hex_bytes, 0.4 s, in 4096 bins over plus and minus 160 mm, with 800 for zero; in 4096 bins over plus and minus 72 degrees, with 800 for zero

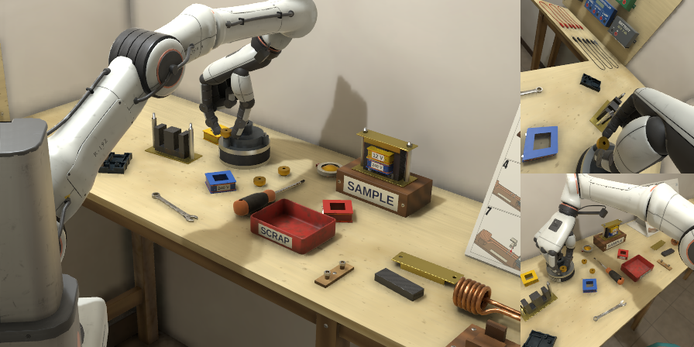R -68 713 1706, 0 100 0, -92 0 39, 11, tips 21 44 177, 22 89 178, 10 64 90, -14 60 80, -31 59 72. Base. Camera 799, 0 43 90, 100 -1 0

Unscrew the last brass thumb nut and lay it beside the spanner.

7FC8007E98027FEB76DEA8027B98028038448028017D18548027EF8457F3801837800800800
